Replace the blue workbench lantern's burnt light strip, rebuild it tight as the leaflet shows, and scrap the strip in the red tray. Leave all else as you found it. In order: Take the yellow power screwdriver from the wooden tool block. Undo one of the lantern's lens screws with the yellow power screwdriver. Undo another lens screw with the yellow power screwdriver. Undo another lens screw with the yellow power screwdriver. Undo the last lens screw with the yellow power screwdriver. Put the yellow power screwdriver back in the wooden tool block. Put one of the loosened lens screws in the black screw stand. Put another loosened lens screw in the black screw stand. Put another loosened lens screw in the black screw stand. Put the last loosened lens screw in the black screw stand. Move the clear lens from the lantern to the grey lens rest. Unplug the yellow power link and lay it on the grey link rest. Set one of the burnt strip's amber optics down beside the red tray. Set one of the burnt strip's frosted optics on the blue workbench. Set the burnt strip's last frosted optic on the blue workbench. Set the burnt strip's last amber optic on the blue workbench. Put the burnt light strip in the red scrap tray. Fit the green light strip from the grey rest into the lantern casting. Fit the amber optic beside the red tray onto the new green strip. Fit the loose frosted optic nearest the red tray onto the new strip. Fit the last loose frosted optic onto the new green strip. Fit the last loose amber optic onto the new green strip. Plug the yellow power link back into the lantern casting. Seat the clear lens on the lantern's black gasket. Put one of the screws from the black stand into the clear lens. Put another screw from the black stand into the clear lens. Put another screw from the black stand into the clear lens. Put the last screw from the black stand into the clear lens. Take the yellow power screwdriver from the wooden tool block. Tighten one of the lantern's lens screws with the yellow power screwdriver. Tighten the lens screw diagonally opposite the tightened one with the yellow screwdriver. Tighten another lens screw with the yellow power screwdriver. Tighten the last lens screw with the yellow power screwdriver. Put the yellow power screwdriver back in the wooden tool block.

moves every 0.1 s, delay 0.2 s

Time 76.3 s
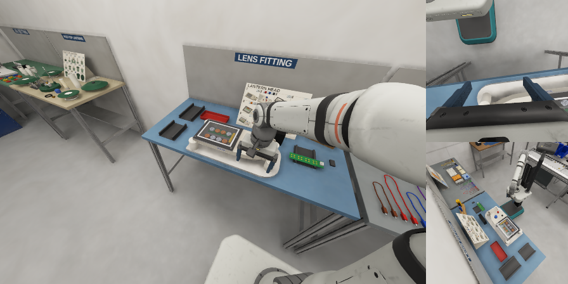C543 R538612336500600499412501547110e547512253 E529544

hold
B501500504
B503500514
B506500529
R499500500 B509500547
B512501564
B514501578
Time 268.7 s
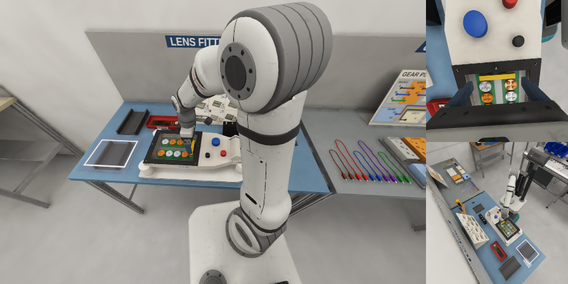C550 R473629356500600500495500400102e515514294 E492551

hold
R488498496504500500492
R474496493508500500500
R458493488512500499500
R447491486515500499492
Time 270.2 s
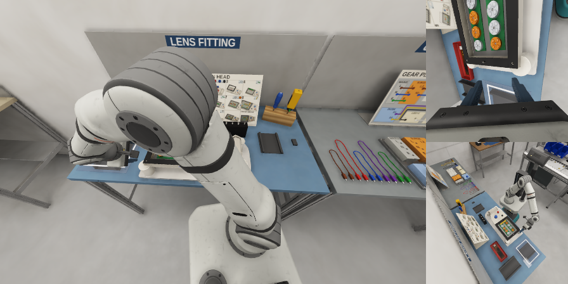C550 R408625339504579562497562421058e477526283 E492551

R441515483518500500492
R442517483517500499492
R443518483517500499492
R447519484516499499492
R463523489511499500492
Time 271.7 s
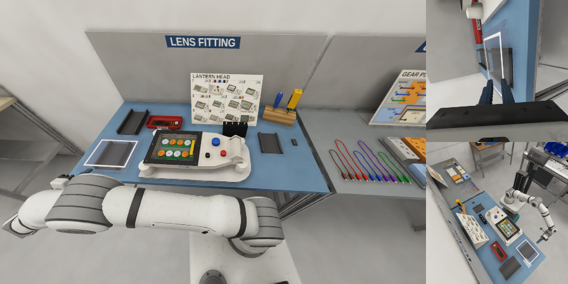C550 R363643325505537593498593463016e438572270 E492551

R501522507524500499500
R501515508518500499500
R501507513510500499500
R501503516
R501500518
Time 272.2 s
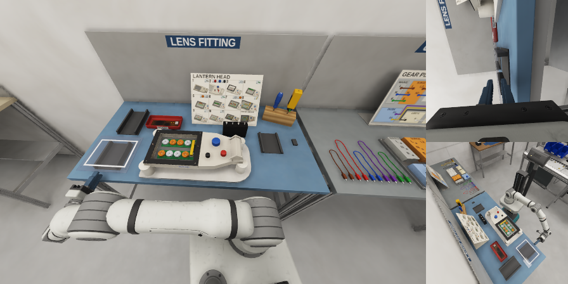C550 R363653329505501600500600499016e432593271 E492551

R501500516
R501500510
hold
hold
hold
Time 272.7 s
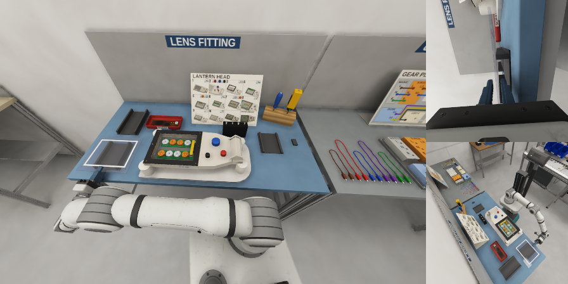C550 R364653336506500600501600500016e432593275 E492551

R499500500500500500484
hold
R500500500
hold
hold
hold
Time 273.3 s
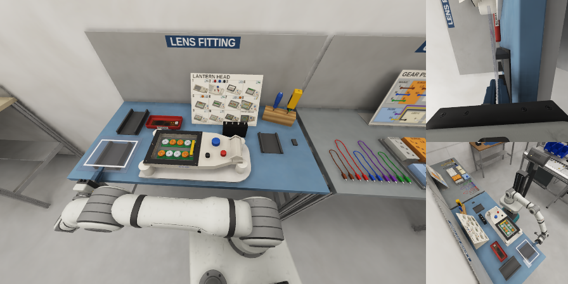C550 R363653336505500600501600500004e432593275 E492551

R500498500
R500493500
R501485500
R504472500
R509461500
R523457499
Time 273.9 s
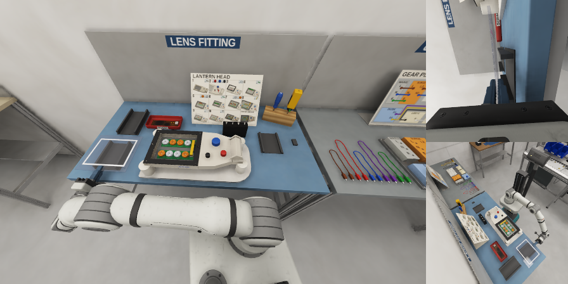C550 R364647336505501600501600499003e433587274 E492551

R538459499
R549465499500500500500
R555472500
R559482500500501500500
R560489499
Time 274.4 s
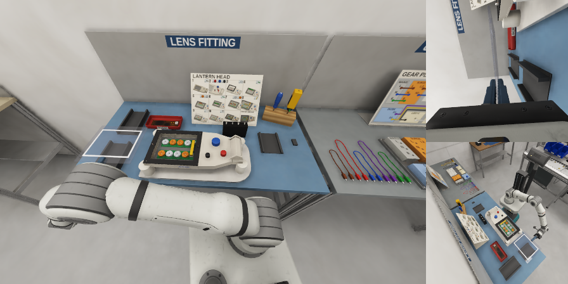C550 R384628336504502600500600498003e445558274 E492551

R561493499500501500500
R562495499
R562495499500501500500
R561495499500501500500
R561495499500501500500
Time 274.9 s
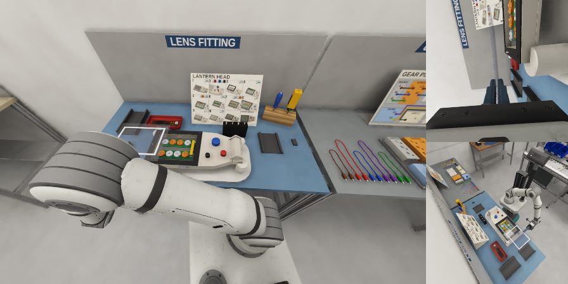C550 R416624336504504600500600496003e459540274 E492551

R561496499500501500500
R559500499500501500500
R553505499500501500500
R534514500
R515519500
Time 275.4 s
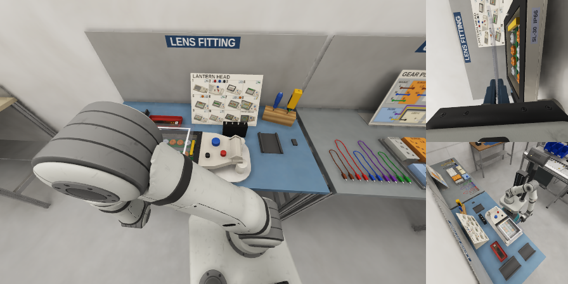C550 R446624335505506600500600494003e470531275 E492551

R504515500
hold
hold
hold
R499503500
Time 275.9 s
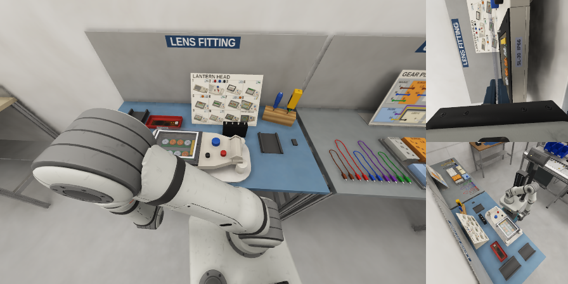C550 R450629335505506600500600494003e465534275 E492551

R500506500
R500508500
R500507500502500500500
hold
R500501500
